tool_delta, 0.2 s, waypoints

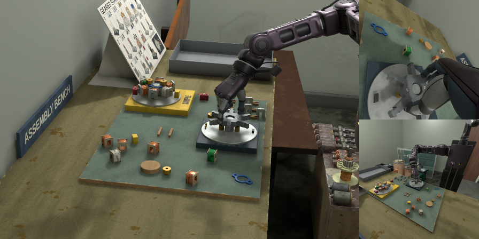R 152 663 1420, 1 100 -1, -78 0 -63, 36, tips 13 7 104, 12 73 106, 5 38 52, -8 35 47, -18 35 42. Base. Camera 734, 1 43 90, 100 -3 0

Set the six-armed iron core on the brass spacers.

R500501509500500500484t501520497i501480498m500500500r500499501l501499501 B500501500
